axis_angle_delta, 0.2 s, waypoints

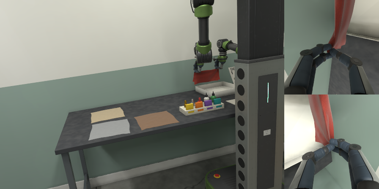R 598 -174 1006, 64 1 -77, 77 0 64, 0, tips 0 0 140, 12 3 143, -12 6 145. L 597 34 1007, 64 0 -77, -77 0 -64, 0, tips 0 4 141, 12 -8 145, -12 -1 142. Base. Camera -1137 882 1331, 95 -18 -25, -22 -97 -12

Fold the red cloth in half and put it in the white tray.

right position: 0.0 0.1 0.0; rotation: -0.99 0.02 -0.13 0.1; thumb: 0.0 1.3 -0.8; index: 0.0 -1.1 -0.6; middle: 0.0 -1.5 -0.8
left position: 0.0 0.1 0.0; rotation: -1.00 0.01 -0.07 0.2; thumb: 0.0 -1.6 -0.9; index: 0.0 1.6 -0.7; middle: 0.0 0.9 -0.5
base: 0.0 -3.5 0.0
